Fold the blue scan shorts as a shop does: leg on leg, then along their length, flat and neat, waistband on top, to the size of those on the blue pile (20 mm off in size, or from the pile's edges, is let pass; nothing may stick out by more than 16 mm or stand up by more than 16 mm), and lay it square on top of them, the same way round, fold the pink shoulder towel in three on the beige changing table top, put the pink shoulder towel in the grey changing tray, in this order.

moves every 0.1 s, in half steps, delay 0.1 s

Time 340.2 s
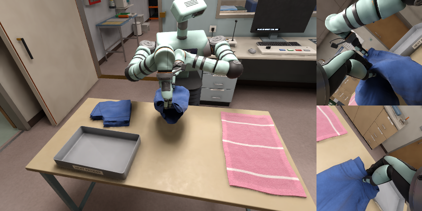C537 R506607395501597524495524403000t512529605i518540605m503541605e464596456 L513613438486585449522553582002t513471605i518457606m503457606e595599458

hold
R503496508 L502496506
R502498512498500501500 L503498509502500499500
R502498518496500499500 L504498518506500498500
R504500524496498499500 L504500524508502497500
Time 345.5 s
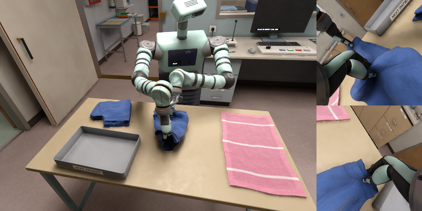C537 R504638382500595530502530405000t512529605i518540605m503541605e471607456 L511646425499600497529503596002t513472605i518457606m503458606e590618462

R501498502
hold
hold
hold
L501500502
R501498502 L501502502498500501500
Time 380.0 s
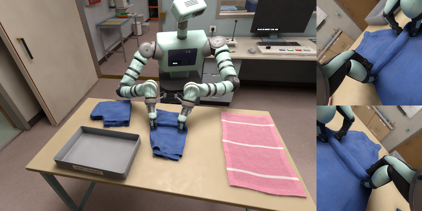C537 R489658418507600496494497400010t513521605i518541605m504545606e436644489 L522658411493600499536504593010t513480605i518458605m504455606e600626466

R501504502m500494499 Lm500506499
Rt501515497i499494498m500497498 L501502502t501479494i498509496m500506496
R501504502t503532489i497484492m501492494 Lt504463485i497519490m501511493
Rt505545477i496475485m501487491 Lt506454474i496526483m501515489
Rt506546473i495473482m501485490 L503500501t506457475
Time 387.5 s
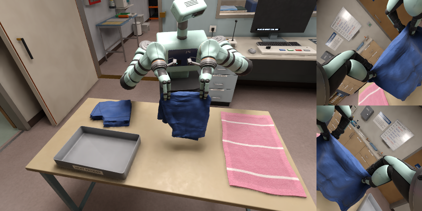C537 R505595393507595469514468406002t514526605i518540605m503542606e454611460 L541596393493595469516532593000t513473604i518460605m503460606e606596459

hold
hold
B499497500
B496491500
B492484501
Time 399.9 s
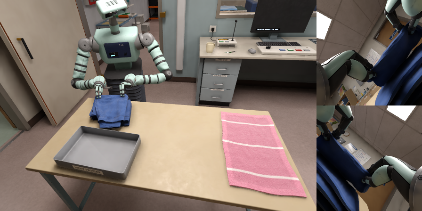C537 R405640465512546412517412457002t514527605i518541605m503542607e332659549 L440640467499545411513589544000t513472604i518460605m503460606e510650549

R498512520 L500512519496500499500
R499508515 L499508515
R500504511498500501500 L500504511e504498501
R500502506 L500502506
L501500504
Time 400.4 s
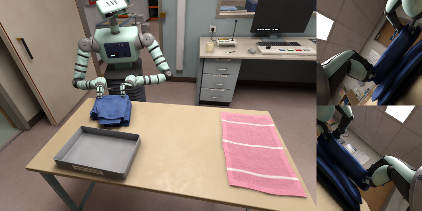C537 R405643469512544411517411458002t514527605i518541605m503542607e332661554 L440643471499543410513590543000t513472604i518460605m503460606e511652552

hold
R499496503
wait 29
Li495529480
hold
hold
R499496504 L499496504
R498498507 L500498506498500501500
R499498509497498499500 L501498508
R500500511 L500500513
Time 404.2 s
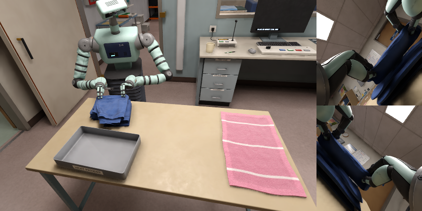C537 R405643470513544411517411459002t514527605i518541605m503542607e332661555 L439643472499543410513590542000t513472604i518460605m503460606e511652553

R497502516496500501500 L499502515497500499500
R498502518 L500502517496500499500
R498502518496500499500 L500502519
R498502520 L498502520497500499500
R498502518497500499500 L500500517
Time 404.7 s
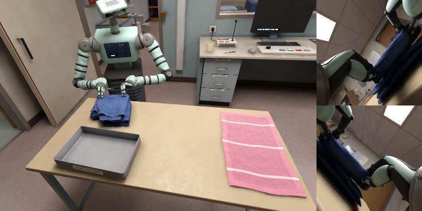C537 R404645474513541410517409461002t514527605i518541605m503542607e331662558 L439645476499541409513591540000t513472604i518460605m503460606e511653555

R498500513 L501500515498502501500
R499500509 L501500510
R499498504498500501500 L500500506
R499498503e494496494
hold
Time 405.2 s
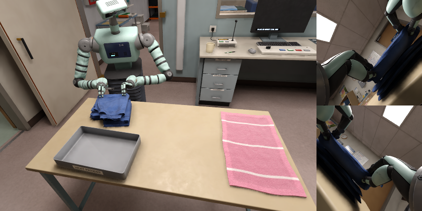C537 R404645476513540409517409462002t514527605i518541605m503542607e330663560 L439645478498540408514591539000t513472604i518460605m503460606e512654557

R499496503
hold
hold
L500496500497500499500
R499498498 L501498497
R501500496 L501498496
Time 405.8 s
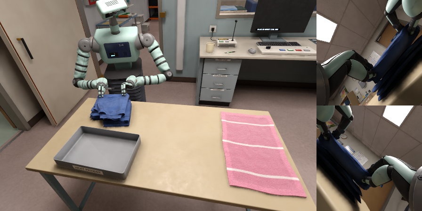C537 R404645476513540409517409462002t514527605i518541605m503542607e330662560 L439645478499539408514591539000t513472604i518460605m503460606e512654557

R500500494498500501500 L502498493
R499498492 L502498493498498501500
R499498492 L502498493497498499500
R500498494 L502500495497500499500
R501498497498500501500 L501500497
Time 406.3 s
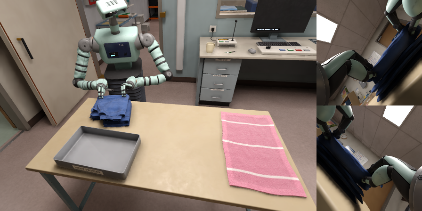C537 R404646473513539409517409463002t514527604i518541605m503542607e330662559 L439646476499538408514592538000t513472604i518460605m503460606e511654556

R500498500 L502498499
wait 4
Rt505544474i495471480
Rt504537481i496478487m501488492 Lt504464481i497522487m501511492
Rt501516494i499499497m500504497 Lt501485495i499499499m500495498
Rt499494500i500517501m500513499 Lt500507501i500483501m500484500
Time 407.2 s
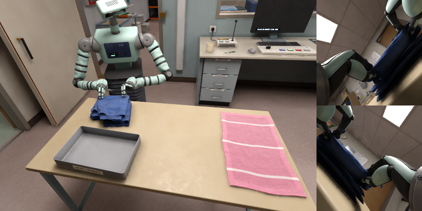C537 R404646473513539409517409463003t514527605i518542605m504544607e331662558 L439646475499538407514592537000t513472604i518460605m504459606e511654556

Rt499489500i499520500m499517498 Lt499512501i500479501m500482500
Rt498486500i499518499m500516499 Lt499516501i500480499m500482499
Rt499490500i499510499m500509500 Lt499513500i500489499m500491499
Rt500497500i500502500m500502500 Lt500509499i500498499m500497499
Lt500501500
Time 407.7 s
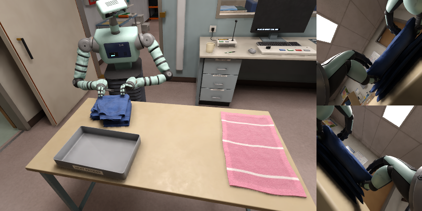C537 R404646473513539409517409464035t513516604i517564605m503563605e330662558 L440646475499538407514592537036t512485605i518436605m503438605e511654556

Lt500497500m500501500
Ri500499500
Ri500499500 Lt500497500
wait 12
L498496501
R498496501
hold
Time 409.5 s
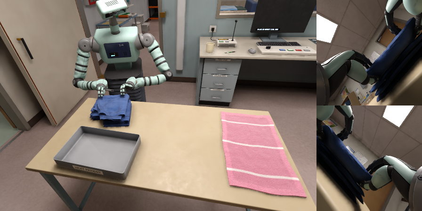C537 R404646473513539409517409464032t513517604i518561605m503562605e330662558 L439646475499538407514592537033t513483605i518438605m503439605e511654556

R499498503
hold
hold
R499496504
R500496506 L500496506
R501496510502500499500 L500496511502500499500e504498499
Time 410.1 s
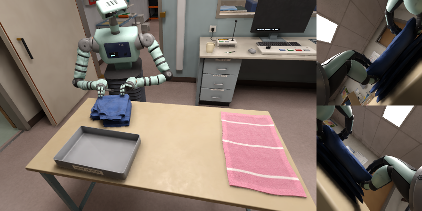C537 R404646473513539409517408464032t513517604i518561605m503562605e330662559 L439646475499538407514592537033t513483605i518438605m503439605e511654556

R501494515 L499496515503500501500e502498499
R498494520502500499500 L498494520504500501500
R500494523504500499500 L498492524504500501500
R498492526506500500500 L498492526504500501500
R499488528506500500500 L497490528506500500500
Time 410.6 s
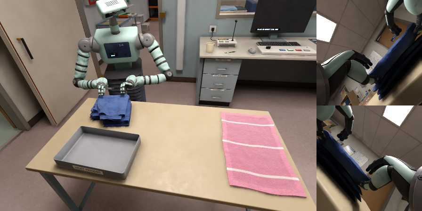C537 R404646477513541410517409461032t513517604i518561605m503562605e330663561 L439645480499541409514591540032t513483605i518438605m503439605e512654558

R498488526506500500500 L498490526506500500500
R500488523507500502500 L500488523506500500500
R500488519504500501500 L498488520506500500500
R499490515504500501500e497498499 L499490515504500501500
R500492511 L500492511503500501500
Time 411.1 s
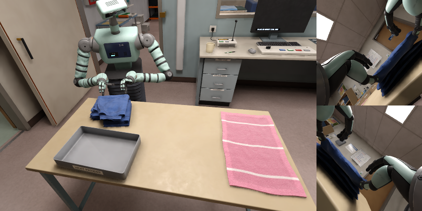C537 R404643484513546412517412456032t513517604i518561605m503562605e330664564 L439643486499546411514588546032t513483605i518438605m503439605e512656561

R498494507
R499496504 L499496504
hold
hold
hold
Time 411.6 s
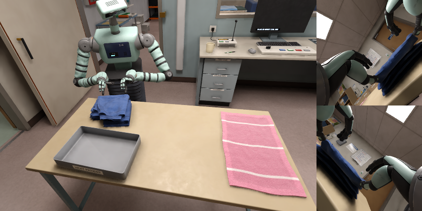C537 R404643485513548413518413455032t513517604i518561605m503562605e329663564 L439643487499547412513587547032t513483605i518438605m503439605e512656561

R499492503502500499500t500495500i500505500m500505500 L501492502502500499500t500505500i500495500m500495500
R499486503504500499500 L501486502504500501500
R498478501506502500500 L500478500507498502500e495496487
R496470499511502500500 L502470499511498500500
R494460500515502501500 L504460499515498501500
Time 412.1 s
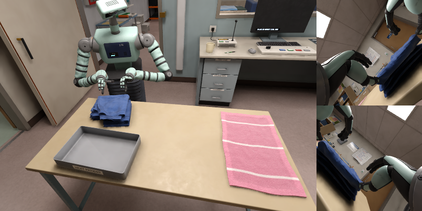C537 R403640485512551415517415451041t513512604i518566605m503567605e330664563 L439639487499551414512585551041t513488605i518433605m503434605e511656560

R493452498518504502500 L508452497518496502500
R494450494520504502500e538500457 L509450497520496502500
R493450492522502501500e545496453 L511450494522496501500
R493454486526502502500e559496452 L511454488526496502500
R491456480528504503500 L513456483528496501500
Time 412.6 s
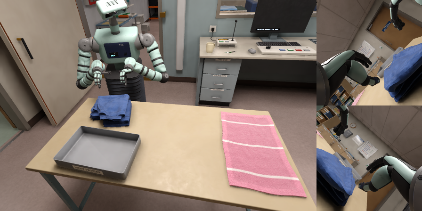C537 R401628483510567426517426435042t513512604i518566605m503567605e339664554 L441628486501567426509574567042t513488604i518433605m503434605e504657554

R491458474528504503500 L515458476528496501500e444488456
R492460465528504503500e569470436 L516460467528496501500
R490464459528504503500e546454425 L515464459530496500500
R488466453529504505500e529446424 L514466455530496500500e449464446
R487472451529504505500e525444432 L513472453528496501500e472452444
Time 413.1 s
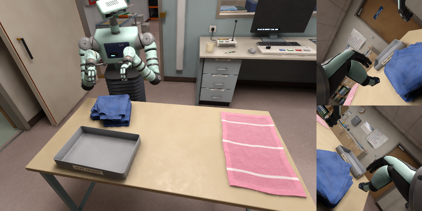C537 R398619474505585448516447416042t513512604i518566605m503567605e357657538 L446618477502585448506552585042t513488604i518433605m503434605e487653542

R489476451528504503500e520444442 L513476453528496501500e486446448
R492484452528504501500e510448450 L513484453528496501500e494448453
R492490454528506501500e501448455 L511490454526496502500e503448459
R494494453526506502500e496450459 L511494454526494502500e506448462
R496494453526506502500e494448460 L511494452526494502500e498448465
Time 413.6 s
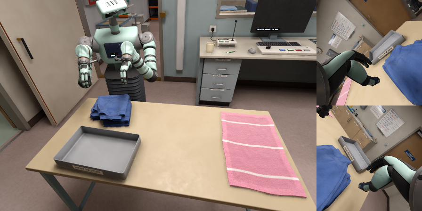C537 R396615460502596473514473405042t513512604i518566605m503567605e362642522 L449615464503596473502527596042t513488604i518433605m503434605e482639528

R497496450525506500500e500446464 L508496449525494504500e489450468
R501496449523506500500 L506496449525494504500e488448470
R502496451522506501500 L503494453522494503500
R501496455519506500500 L504496456520494502500
R502496463517504500500 L502496463515496501500
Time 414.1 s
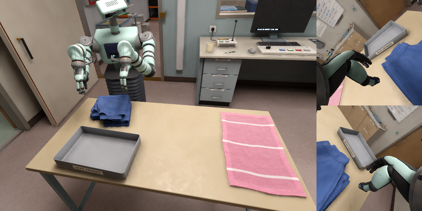C537 R396615446500600498508498400042t513512604i518566605m503567605e365627513 L451615450501600498496502600042t513488604i518433605m503434605e479624519

R503496472513502500500 L501496472511496500500
R502496482506502500500 L500496483507498502500
R501496491503502501500 L501496491504498501500
L501496497
R499496503500500500500
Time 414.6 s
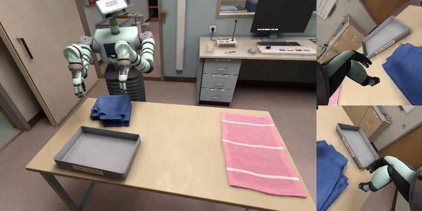C537 R396615440499600507506507400042t513512604i518566605m503567605e367617509 L451615444500600508493492599042t513488604i518433605m503434605e477615516

hold
hold
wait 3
R502496506
hold
hold
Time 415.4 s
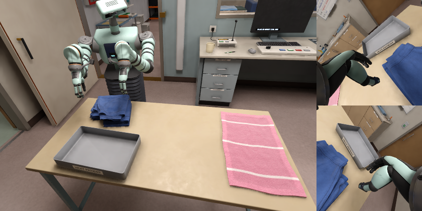C537 R396615440500600507506507400042t513512604i518566605m503567605e367617509 L451615443500600507493493600042t513488604i518433605m503434605e477615516

hold
R500498506 L498498507500502500500
R503498509499498498500 L495498510
R505500515 L492500513498502501500
R507502521497498499500 L489502517497504503500
R513504525497496497500 L486504522497506503500
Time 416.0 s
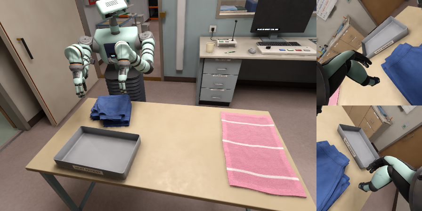C537 R397616442500600507507506400042t513512604i518566605m503567605e367619509 L450616445499600506495494600042t513488604i518433605m503434605e476616516

R516508528499494496500e490520508 L484506527497506503500
R516510533497494497500e481518507 L483510529497506503500e511522509
R516512535497494497500e486524509 L483512531497506503500e522520509
R516514533499492496500 L485514531497508503500e518524511
R515514531499492496500 L485514531497508503500
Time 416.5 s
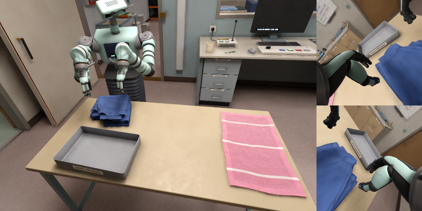C537 R402619450503600503513503401042t513512604i518566605m503567605e365626512 L445619452497600503501497600042t513488604i518433605m503434605e478623519

R515514531497494497500e487522511 L487516530497508503500
R514516529497494497500e474518509 L489516529497508503500
R514518527497494497500e478520510 L491516529497508503500
R512518528499494496500 L491518529497506503500
R510518528499494496500 L493520530497504503500
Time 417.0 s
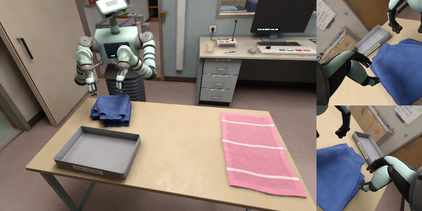C537 R406625457506600500519499402042t513512604i518566605m503567605e362633515 L442624459494600499509501600042t513488604i518433605m503434605e480632523

R508518529 L496520531
R502522531497500499500 L497522533500502500500
R497524533 L499524532
R495526527 L499524528497500499500
R496528518500500500500 L500526519
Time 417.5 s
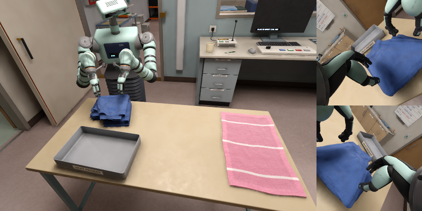C537 R407632465508600499521497402042t513512604i518566605m503567605e360641521 L441632467493600497511503599042t513488604i518433605m503434605e482640529

R498530511 L501530510
R499532504 L501534504
R499530498 L499530498
R500524494 L500524494
R501518491 L501518491
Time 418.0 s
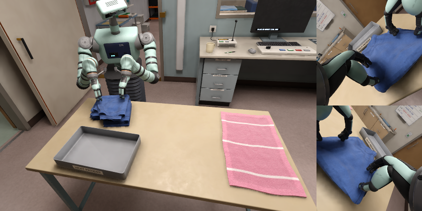C537 R406641466508600499521497402042t513512604i518566605m503567605e356646525 L441641468493600497510504599042t513488604i518433605m503434605e484646534

R500512489 L502512489
R499508492 L501508491
R501502496 L499502496
L500498500
hold
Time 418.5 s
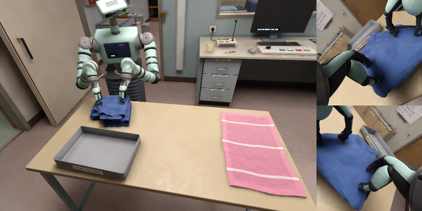C537 R406644463508600499521497402042t513512604i518566605m503567605e355647526 L441644466493600497510504599042t513488604i518433605m503434605e486646534

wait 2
R501498502
R500498500 L498498501
R500500500 L500500500
R499500498 L499500498
R501502497 L501502496
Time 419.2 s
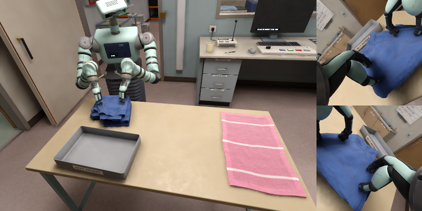C537 R407645463508600499521497402042t513512604i518566605m503567605e355646526 L441644465493600497510504599042t513488604i518433605m503434605e486646534

R501502496498500501500 L501504496
R501504496 L501504496
R501504496 L501504496
R501502496 L501502496
R499500498 L499500498
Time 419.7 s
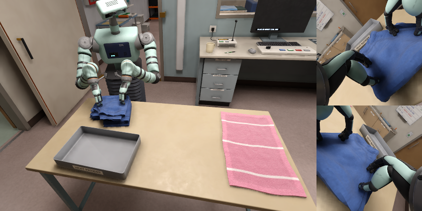C537 R407646461507600498521497402042t513512604i518566605m503567605e354646526 L442646463493600497510504599042t513488605i518433605m503434605e486646534

R499500498 L500500500
L500498500
hold
Rm500501501
L501498502
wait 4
R500498500 L500498500
Li500500501
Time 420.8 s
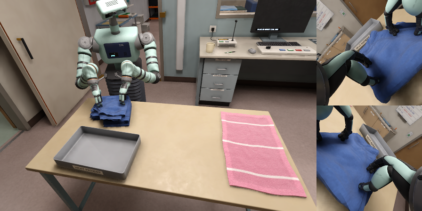C537 R407647460507600498521497402042t513512604i518566605m503566605e354646526 L442647463493600497510504599042t513488605i518433605m503434605e487646534

Rm501502500
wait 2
Rm500502500 Lt500499500
hold
Li500500499
Rm499501500
R501500502
R501504502 L500502500i500499500
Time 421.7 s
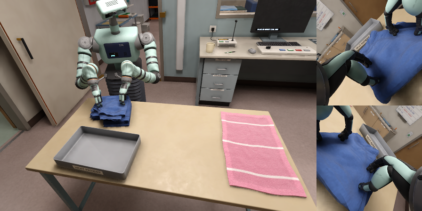C537 R407647460507600498521497402043t513512604i518566605m504567605e354646526 L442647463493600497510504599042t513488605i518434605m503434605e487646534

R498506501 L500508500
R498508501501498502500 L501508502
R501508502m500501501 L501506502500498500500
Rt500501501i500501500 Lm500499501
Rm500500501 L500500500
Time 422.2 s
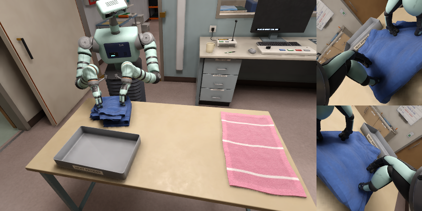C537 R407649460507600498521497402043t513512604i518566605m503567605e354647526 L442649462493600497510504599042t513488605i518433605m503434605e487646534

hold
Rt499501500
Lm500499500
hold
Ri501500500
hold
Rt499500499m500500499 Li500499501
R500498500
R500494500
R499490503
R499482503t499500500i500501500
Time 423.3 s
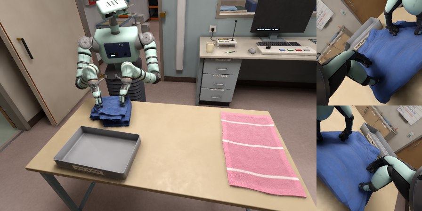C537 R407648460506600498521497402042t513512604i518566605m504567605e354646526 L442649462493600497510504599042t513488605i518433606m503433605e487646534

R500476500499500498500i499501500m500500501
R500470500i499500500
R501468497t501500500 Li500500499
R502468495
R504470488
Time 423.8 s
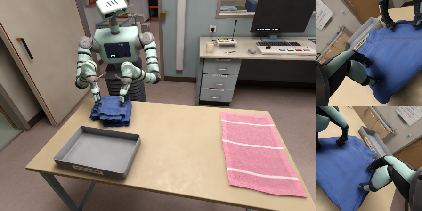C537 R407642459507600498522497402042t512512604i517567605m504567606e355644524 L442649462493600497510504599042t513488604i518434606m503433605e487646534

R507470478
R512474473
R515478469
R517484469 Li500499500
R518492473 Lm500500499
